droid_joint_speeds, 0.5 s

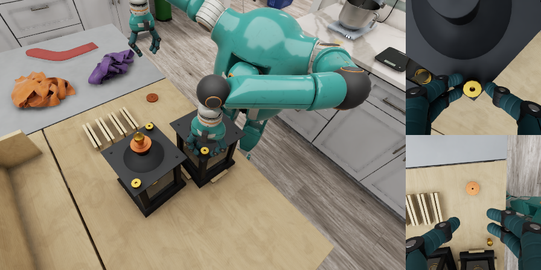R joints 146 115 -113 129 -65 101 63, 271 -375 268, 0 0 -100, -93 37 0, 37, tips 0 -28 146, 12 26 147, -12 27 147. L joints 116 40 -89 77 -67 87 164, 508 49 222, 0 0 -100, -26 97 0, 30, tips 0 24 146, 12 -23 147, -12 -23 147. Torso joints 479. Base. Camera 827 197 770, -53 -27 -80, -53 85 7

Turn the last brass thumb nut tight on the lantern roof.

[0.00, 0.00, 0.00, 0.00, 0.00, 0.00, 0.00, 0.71, 0.000, 0.000, 0.000, 0.000, 0.000, 0.000, 0.000, 0.000, 0.000, -0.01, 0.00, 0.01, 0.01, -0.01, 0.00, -0.08, 0.97, 0.000, -0.019, 0.000, 0.000, 0.018, 0.000, 0.000, 0.023, 0.000, 0.000, 0.000, 0.000, 0.000]
